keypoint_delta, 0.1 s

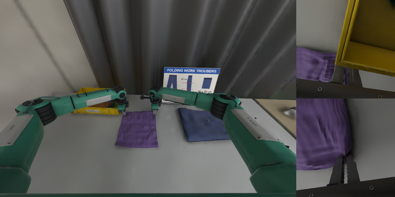R 47 615 518, 0 100 0, -2 0 100, 7. L -186 615 510, 0 100 0, 0 0 100, 7. Base. Head 0 42. Camera 628, 0 67 74, 100 0 0

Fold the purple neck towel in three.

R500504500501500504501500495 L500504500499500494499500503 B500500500
